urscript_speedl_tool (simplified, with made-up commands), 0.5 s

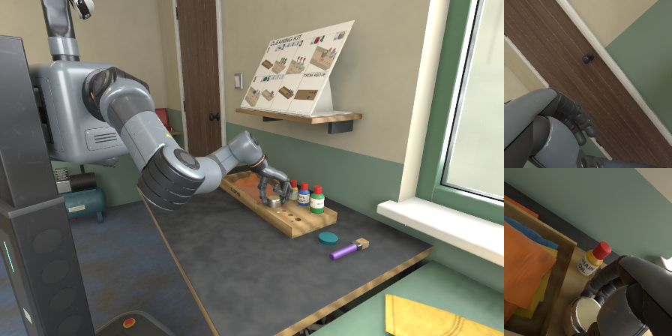R 70 362 830, 0 100 0, 95 0 31, 42, tips 16 16 124, 26 75 125, 6 75 125, -13 42 57. L -493 324 1233, 12 86 49, -21 50 -84, 25, tips 17 -26 123, 25 -67 124, 6 -67 124, -14 -67 121. Camera 417, 0 29 96, 100 1 0

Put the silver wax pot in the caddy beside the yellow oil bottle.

right: speedl(in_tool([0.000, 0.001, 0.007, 0.00, 0.00, 0.00]), a=5)
right: rq_move(182)
right: set_thumb([0.000, 0.000, 0.000])
right: set_index([0.000, 0.000, 0.000])
right: set_middle([0.000, 0.000, 0.000])
right: set_ring([0.000, 0.000, 0.000])
left: speedl(in_tool([0.000, 0.000, 0.000, 0.00, 0.00, 0.00]), a=5)
left: rq_move(189)
left: set_thumb([0.000, 0.000, 0.000])
left: set_index([0.000, 0.000, 0.000])
left: set_middle([0.000, 0.000, 0.000])
left: set_ring([0.000, 0.000, 0.000])
